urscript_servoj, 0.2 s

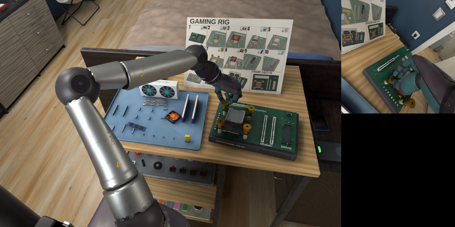R joints -49 46 -79 95 21 48 43, 556 -115 123, 0 0 -100, 38 -93 0, 8, tips 15 36 123, 23 58 125, 6 61 124, -10 40 66, -21 39 59. Torso joints 560. Base. Camera -109 -193 774, 62 28 -73, 33 -94 -8
servoj([-0.8511, 0.7944, -1.3729, 1.6577, 0.3703, 0.8460, 0.7426])
rq_move(233)
set_thumb([0.015, 0.036, 0.123])
set_index([0.023, 0.058, 0.125])
set_middle([0.006, 0.061, 0.124])
set_ring([-0.010, 0.040, 0.066])
set_little([-0.021, 0.039, 0.059])
set_torso([0.560])
set_base([0.000, 0.000, 0.0000])

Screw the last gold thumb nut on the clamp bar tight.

servoj([-0.7226, 1.0537, -1.4506, 1.3757, 0.4250, 1.3691, 1.3048])
rq_move(255)
set_thumb([0.016, 0.045, 0.121])
set_index([0.023, 0.055, 0.124])
set_middle([0.006, 0.057, 0.123])
set_ring([-0.010, 0.040, 0.063])
set_little([-0.020, 0.039, 0.056])
set_base([0.000, 0.000, 0.0003])
